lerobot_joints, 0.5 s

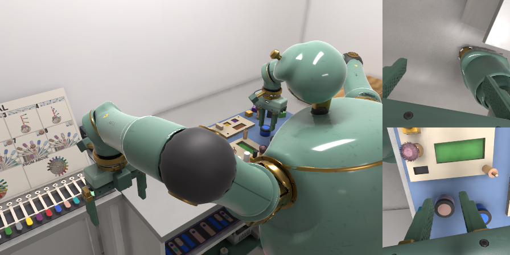R joints 120 59 -98 128 134 -108 8, 425 -237 118, 0 1 -100, 100 7 0, 38. L joints 37 139 -24 126 156 -84 33, 328 437 217, 0 0 -100, 0 -100 0, 110. Torso joints 203. Base. Camera -184 672 745, 64 -56 -52, -66 -75 0
{"right_j1.pos": 120.1, "right_j2.pos": 59.1, "right_j3.pos": -98.2, "right_j4.pos": 127.7, "right_j5.pos": 134.0, "right_j6.pos": -108.0, "right_j7.pos": 8.5, "right_grip.pos": 34, "left_j1.pos": 37.0, "left_j2.pos": 138.7, "left_j3.pos": -23.9, "left_j4.pos": 125.7, "left_j5.pos": 155.7, "left_j6.pos": -84.5, "left_j7.pos": 32.8, "left_grip.pos": 100, "t1.pos": 203.4, "forward.pos": 0.0, "left.pos": 0.0, "turn_left.pos": 0.0}

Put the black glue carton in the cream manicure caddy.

{"right_j1.pos": 115.0, "right_j2.pos": 66.5, "right_j3.pos": -94.1, "right_j4.pos": 110.0, "right_j5.pos": 133.7, "right_j6.pos": -114.7, "right_j7.pos": -23.1, "right_grip.pos": 34, "left_j1.pos": 36.9, "left_j2.pos": 138.7, "left_j3.pos": -23.8, "left_j4.pos": 125.7, "left_j5.pos": 155.7, "left_j6.pos": -84.5, "left_j7.pos": 32.8, "left_grip.pos": 100, "t1.pos": 203.5, "forward.pos": 0.2, "left.pos": 0.0, "turn_left.pos": 0.0}
